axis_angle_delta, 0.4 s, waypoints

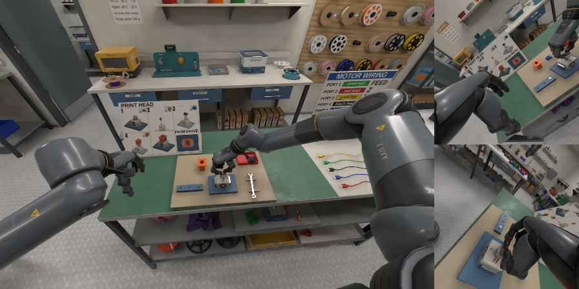R 577 -141 101, 0 -1 -100, 21 98 -1, 0, tips 17 33 107, 25 55 109, 6 44 73, -13 40 65. L 482 158 263, 0 0 -100, -99 15 0, 69, tips 17 -4 124, 27 -89 125, 6 -90 125, -13 -40 66. Camera 132 -19 668, 73 -17 -66, -22 -98 0

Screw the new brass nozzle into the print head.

right position: -0.1 -0.2 -0.1; rotation: 0.02 0.00 -1.00 55.2; thumb: 0.2 0.9 -0.4; index: 0.0 -0.8 -0.4; middle: 0.0 0.0 -0.4; ring: 0.0 0.0 -0.4
left position: 0.0 0.0 0.0; gripper: 6.9; thumb: 0.0 0.1 0.0; index: 0.0 0.0 0.0; middle: 0.0 0.0 0.0; ring: 0.0 0.0 0.0
